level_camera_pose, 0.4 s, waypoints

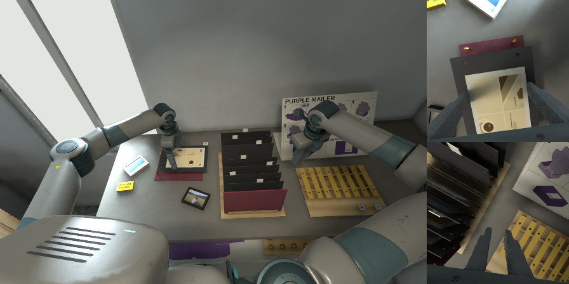R 288 736 554, -6 99 10, 93 2 37, 26. L -227 824 669, 0 100 0, 4 0 100, 114. Base. Camera 907, -5 74 67, 100 6 0
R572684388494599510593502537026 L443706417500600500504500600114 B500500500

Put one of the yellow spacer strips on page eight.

R588712386500600500600500503026 L443706417500600499504501600101
